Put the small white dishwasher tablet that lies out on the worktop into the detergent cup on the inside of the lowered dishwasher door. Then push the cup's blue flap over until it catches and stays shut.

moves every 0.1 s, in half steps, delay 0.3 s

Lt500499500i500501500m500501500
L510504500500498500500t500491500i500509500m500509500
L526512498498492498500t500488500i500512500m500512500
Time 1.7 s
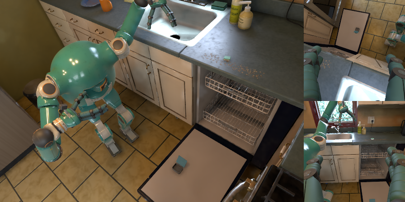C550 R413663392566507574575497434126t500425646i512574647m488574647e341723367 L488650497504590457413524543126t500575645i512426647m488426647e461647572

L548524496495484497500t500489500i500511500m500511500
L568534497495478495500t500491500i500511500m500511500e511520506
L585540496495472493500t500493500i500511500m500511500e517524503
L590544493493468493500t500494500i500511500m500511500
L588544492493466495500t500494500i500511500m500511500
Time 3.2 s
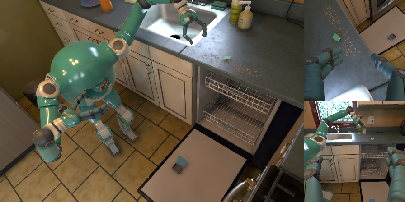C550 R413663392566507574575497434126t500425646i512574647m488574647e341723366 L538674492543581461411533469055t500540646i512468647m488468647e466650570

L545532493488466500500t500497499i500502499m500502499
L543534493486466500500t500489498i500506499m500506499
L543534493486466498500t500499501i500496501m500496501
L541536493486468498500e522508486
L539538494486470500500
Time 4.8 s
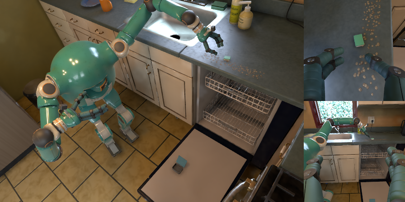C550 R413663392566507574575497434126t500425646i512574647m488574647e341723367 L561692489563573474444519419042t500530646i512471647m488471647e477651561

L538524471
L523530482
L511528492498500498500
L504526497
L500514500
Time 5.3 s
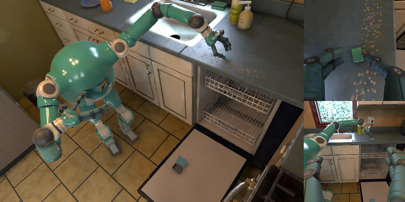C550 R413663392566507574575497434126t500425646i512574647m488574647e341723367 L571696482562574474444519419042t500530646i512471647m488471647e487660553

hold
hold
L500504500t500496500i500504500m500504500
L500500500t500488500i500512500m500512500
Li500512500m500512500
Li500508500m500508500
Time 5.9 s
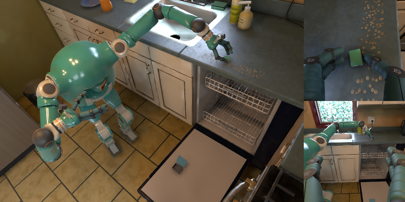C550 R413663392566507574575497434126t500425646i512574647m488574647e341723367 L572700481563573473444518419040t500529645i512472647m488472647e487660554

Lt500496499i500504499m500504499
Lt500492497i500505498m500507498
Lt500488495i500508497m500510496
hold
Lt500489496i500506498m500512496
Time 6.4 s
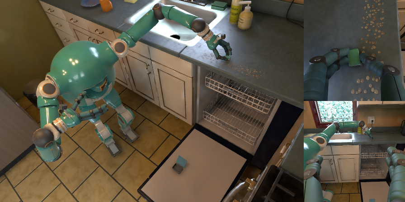C550 R413663392566507574575497434126t500425646i512574647m488574647e341723367 L572700481563573473444518419019t500518645i512483646m488481647e487660553

L500498500t500491497m500514496
L500494500m500515495
L500486500
L500474500
L500464500
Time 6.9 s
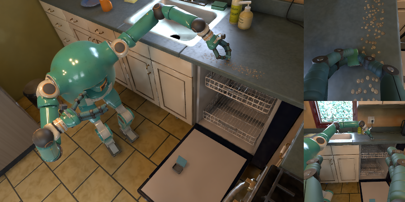C550 R413663392566507574575497434126t500425646i512574647m488574647e341723367 L572699481563573473444519419013t500515644i512491643m488480647e487660553

L500456502
L500456500
L500472500
hold
hold
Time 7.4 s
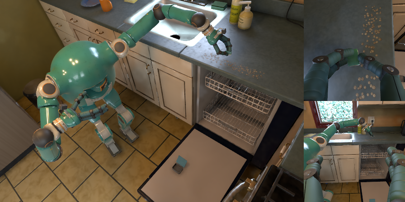C550 R413663392566507574575497434126t500425646i512574647m488574647e341723367 L572689481563573473444518419013t500515644i512491643m488480647e488661552

L500500500
L500500498500502500500
L499498482502508500500
L499494460502514502500
L499492433502522502500
L498490411500530502500
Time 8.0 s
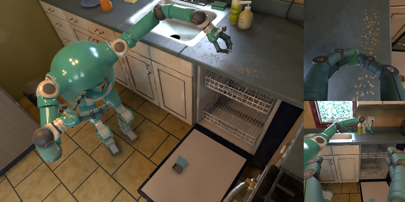C550 R413663392566507574575497434126t500425646i512574647m488574647e341723367 L572688479562573472442519421013t500515644i512491643m488480647e489662552

L495492397500534502500e542548424
L494494391502536502500e536534411
L492496390502538500500e528528410
L490500388500538500500
L488508392500538502500
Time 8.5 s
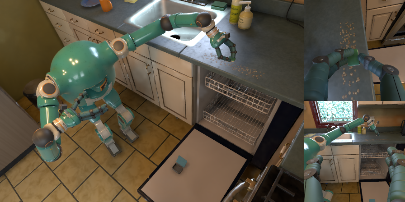C550 R413663392566507574575497434126t500425646i512574647m488574647e341723367 L571686456551575458423519440013t500515644i512491643m488480647e499673534

L484516393502538502500
L481522394502538500500
L477530396500538500500
L472542403500536500500
L467552410500534500500
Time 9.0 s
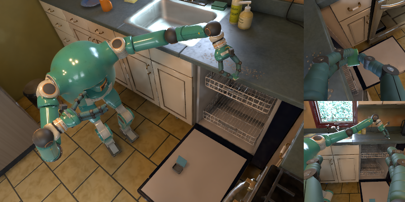C550 R413663392566507574575497434126t500425646i512574647m488574647e341723367 L567688426532576444406518471013t500515644i512491643m488480647e502678508

L462562419500534498500i500501500m500516494
L459568426498534498500
L456574432498532498500
L453580437496530501500
L452582445496528501500
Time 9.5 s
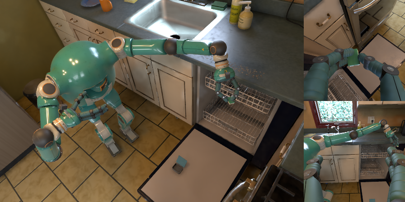C550 R413663392566507574575497434126t500425646i512574647m488574647e341723367 L557703402512576436402518503012t500515644i512492643m488480647e500683490

L451586451496526501500
L448588456496524499500
L445590462496524501500
L444590469496522501500
L443590473496518501500
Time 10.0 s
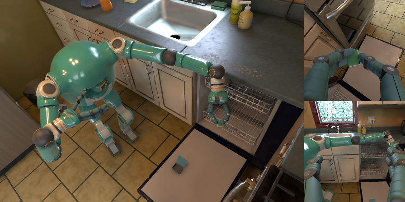C550 R413663392566507574575497434126t500425646i512574647m488574647e341723367 L543725388495574433406519527012t500516645i512492643m488480647e496694482

L440592481498516500500
L437592486500516500500
L438592492500514500500
L437592496500512500500
L435592501502510500500
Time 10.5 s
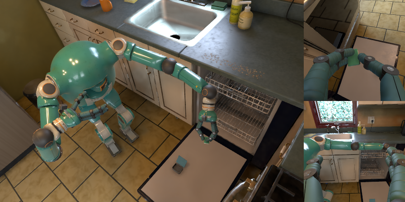C550 R413663392566507574575497434126t500425646i512574647m488574647e341723367 L527750381483572433412519543012t500516645i512492643m488480647e493709482

L435590501502508500500
L436590504502508500500
L434590507502508500500
L435588509504506499500
L433588511504506499500
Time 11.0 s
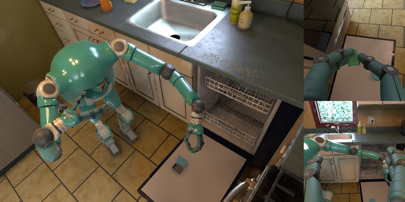C550 R413663392566507574575497434126t500425646i512574647m488574647e341723367 L509774381477573436416519551012t500516645i512492643m488480647e489723486

L432590515504504499500e474550514
L434588517504504497500e472550515
L436582517504502497500
L441574514504502499500
L455558511504502499500
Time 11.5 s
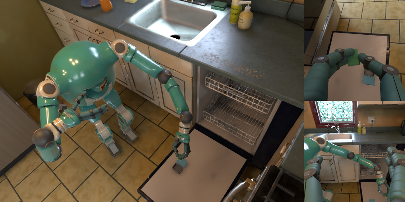C550 R413663392566507574575497434126t500425646i512574647m488574647e341723367 L491798385475575439419518556012t500516645i512492643m488480647e483736490

L471540509
L487518504
hold
hold
hold
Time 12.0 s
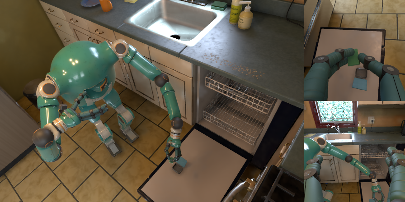C550 R413663392566507574575497434126t500425646i512574647m488574647e341723367 L481811387475577441420518557012t500516645i512492643m488480647e478742491

R500504500 L500504502
R502514500e491510497 L500514502e504508499
R502526498e489522494 L498528502502500500500e508520499
R502540498e489534492 L498542500e510532498
R502548500e489544494 L500550500t500492498m500516494e510538496
R500552500e489546494 L502552500e508540497
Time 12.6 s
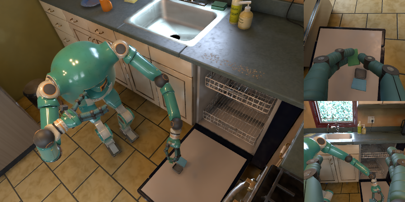C550 R413666392566507574575497434126t500425646i512574647m488574647e339726366 L481815388475577442420517557012t500516645i512492643m488480647e479744491

R500548500e491546495 L502548500e508540499
R500542500e497542492 L500542500t500490496i500501500m500516494e511540502
R502542500e497542492 L500542500e511542502
R500540500500500502500e496540490 L500540500e512542502
R500540500e498540490 L500538500e512540502
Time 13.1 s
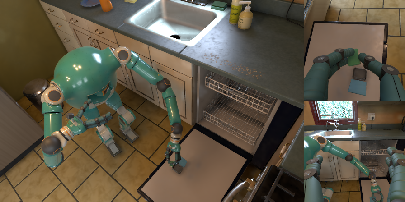C550 R413679391566507574575497434126t500425646i512574647m488574647e337738364 L480828388475578442420517557013t500517646i512492643m488481646e481755490

R500540500e498542490 L502540500e512540502
R500540500e498542490 L500540498e512542502
R500540500e498544488 L500540500e514542502
R500540500e498542488 L500538500e515542504
R500538500e498542488 L500538500e514542502
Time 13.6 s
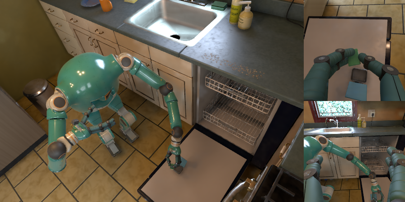C550 R413690391566508574575498433126t500425646i512574647m488574647e336749362 L480839388475578442420517557012t500516645i512493643m488481646e484766491

R498534500500500498500e498538486 L502534498e516540501
R498530502e499534484 L502528498e521538505
R498522502e501526484 L502520498e521532507
R498508502e498510490 L502506500e513514504
R498498502 L500498500498500500500e504500501
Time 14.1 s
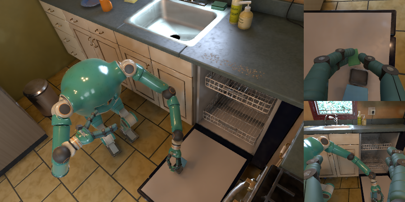C550 R413700391567507574575498433126t500425646i512574647m488574647e336759358 L481849388475577442420517557012t500516645i512493643m488481646e489777492

R498498502 Le500496500
hold
L500502500
L500500500
L505508505506502497500
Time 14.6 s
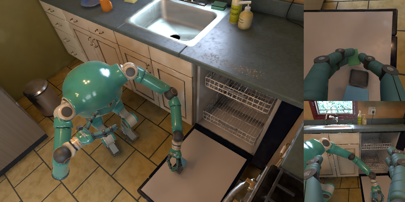C550 R413701392567507574575498433126t500425646i512574647m488574647e336760357 L481850387475577441420518557012t500516645i512493643m488481646e491779492

L509520515511502494500
L516534526517504493500
L522546535523504490500
L523554539526504488500
L523556539526504488500
L517552528521504491500
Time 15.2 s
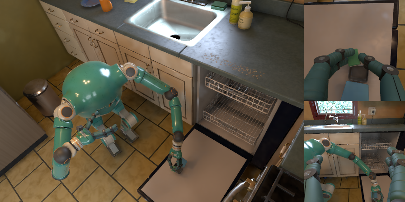C550 R413701392566507574575498433126t500425646i512574647m488574647e336760357 L484855392477583449422515560012t500516645i512493643m488481646e491778490

L509550515511502494500
L503542504
L498534500502500500500
L498526498
L498520498
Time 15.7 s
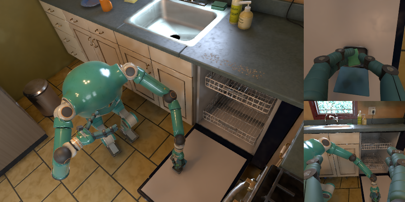C550 R413701392566507574575498433126t500425646i512574647m488574647e336760357 L488869399483592465425511565012t500516645i512493643m488481646e487780485

L500512498
hold
L502500500
hold
hold
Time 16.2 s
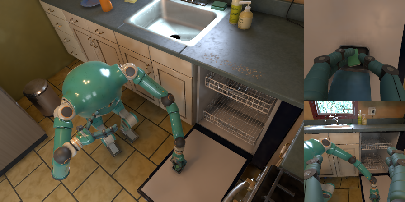C550 R413701392567507574575498433126t500425646i512574647m488574647e336760357 L487874399483592465425511565012t500516645i512493643m488481646e484782482

hold
L500502500t500494498m500509497
Lt500499500m500501500
Lt500501500i500499500m500499500
L500498500t500503500i500497500m500498500
L500494500t500504499i500495500m500497499
L500488502t500508500i500489502m500493500
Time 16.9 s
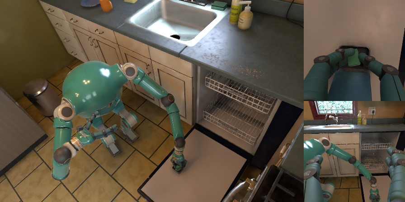C550 R413701392566507574575498433126t500425646i512574647m488574647e336760357 L487875399483592465425511565014t500517646i512493643m488480647e484782482

L500476502t500515500i500479503m500485500
L500460500t500522500i500473503m500478500
L502440502500498500500t500519500i500475502m500483500
L505428505500492502500i500483501m500490500
L508440511503480504500i500491500
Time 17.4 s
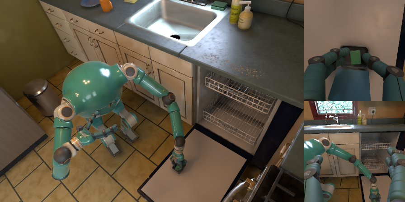C550 R413701392566507574575498433126t500425646i512574647m488574647e336760357 L487869399484592465425511565044t500532646i512475646m488467647e487780485

L510462514505470503500
L513482518505466503500i500498500
L513492518505464503500
L513496518505464503500
L513500518505464503500
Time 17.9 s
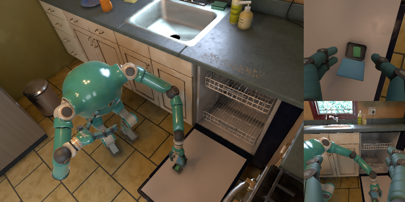C550 R413701392566507574575498433126t500425646i512574647m488574647e336760357 L490856402489593465413508549069t500544646i512458647m488457647e494773492

L515502518505464503500
L513502516505464503500
L513502516505464503500
L513502518505464503500
L513502516505466503500
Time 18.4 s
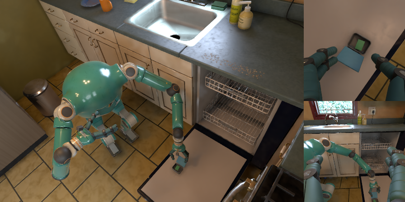C550 R413701392566507574575498433126t500425646i512574647m488574647e336760357 L494856407498594466402504518070t500544646i512458647m488457647e495774496

L510502514505468503500
L508502511505476503500
L505502507502484502500
hold
L500500502500498500500
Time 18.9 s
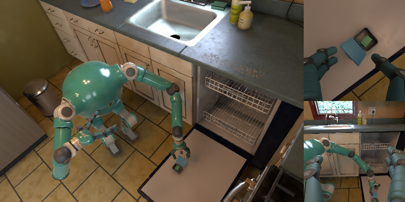C550 R413701392566507574575498433126t500425646i512574647m488574647e336760357 L497857411504596471401500488070t500544646i512458647m488457647e495775498

hold
L500500500
L500502500
L500516502
L501532506
L502544510
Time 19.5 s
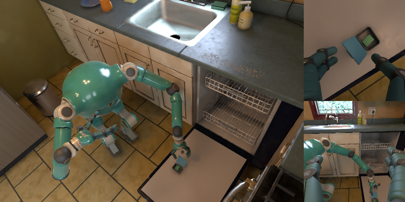C550 R413701392567507574575498433126t500425646i512574647m488574647e336760357 L498857411505596471401500485070t500544646i512458647m488457647e494775499

L499544506
L489534494494500499500
L476522478490502500500
L470510466488502498500
L465502461486504498500
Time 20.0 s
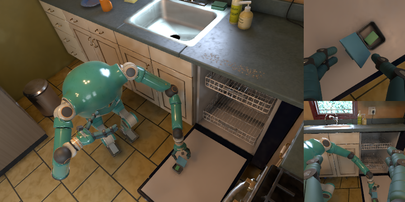C550 R413701392567507574575498433126t500425646i512574647m488574647e336760357 L497866412505595470401500485070t500544646i512458647m488457647e491779498

L465498461486504498500
L467498461486504498500
L469498460486504498500
L469498460486504498500
L471500462486504498500
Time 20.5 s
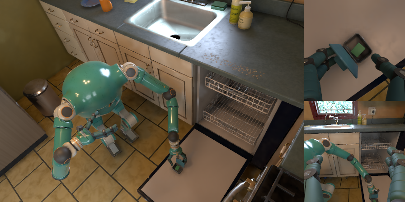C550 R413701392566507574575498433126t500425646i512574647m488574647e336760357 L488867402505591458401500488070t500544646i512457647m488457647e487784495

L472504464486504498500
L477516471489504498500
L485528480492502499500
L490534486
L492536491
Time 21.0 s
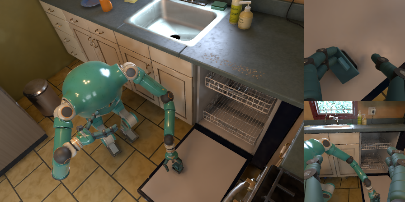C550 R413701392566507574575498433126t500425646i512574647m488574647e336760357 L481868392504585447400500492070t500544646i512457647m488457647e482788491

L493538493
L495536495500500500500
L498528498m500502500
L498522500
L498528502
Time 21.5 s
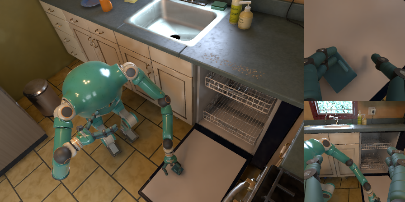C550 R413701392567507574575498433126t500425646i512574647m488574647e336760357 L479877389505584445400500492071t500544646i512457647m488456646e476791486

L497532505m500503502
hold
hold
L492530511m500504504
hold
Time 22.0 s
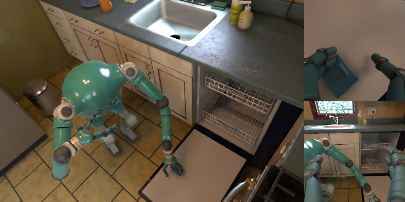C550 R412701392567507574575497433126t500425646i512574647m488574647e335761357 L480878387508583444400504492071t500544646i512457647m488455644e475792485

L492526511m500504505
L492510511m500504505
L492492511
L494464513m500505503
L496436511m500505501
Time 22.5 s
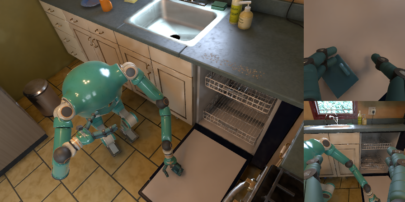C550 R412701392566507574575498433126t500425646i512574647m488574647e336761357 L479877388508583445400504491071t500544646i512457647m488455647e475792485

L498418514m500501499
L497420521m500498498
L499434518m500497497e526484534
L500456512
L499478506
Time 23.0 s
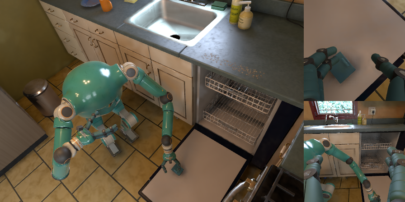C550 R413701392566507574575498433126t500425646i512574647m488574647e336760357 L478862392505584445400501492069t500544646i512457647m488460649e483787494

L500492502
hold
hold
hold
hold
